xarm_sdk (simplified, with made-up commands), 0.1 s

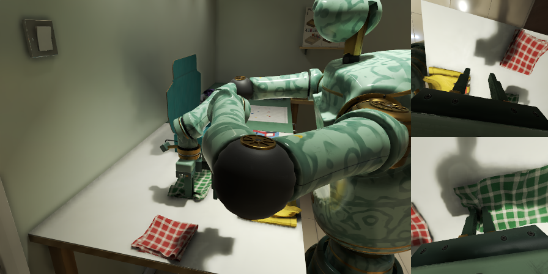R 526 62 794, 0 1 -100, 2 -100 -1, 14. L 383 207 895, -1 0 -100, 100 1 -1, 42. Base. Camera 284 767 1266, 24 -90 -37, -97 -26 0
right.set_servo_cartesian([525.8, 62.0, 793.7, -179.3, -0.2, 1.0])
right.set_gripper_position(105)
left.set_servo_cartesian([382.6, 207.1, 894.9, -179.5, 0.0, 90.3])
left.set_gripper_position(326)
base.move(0.0, 0.0, 0.0)

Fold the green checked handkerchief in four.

right.set_servo_cartesian([525.9, 59.1, 789.1, -179.6, -0.6, 1.0])
right.set_gripper_position(84)
left.set_servo_cartesian([383.2, 207.0, 894.7, -179.5, -0.1, 90.3])
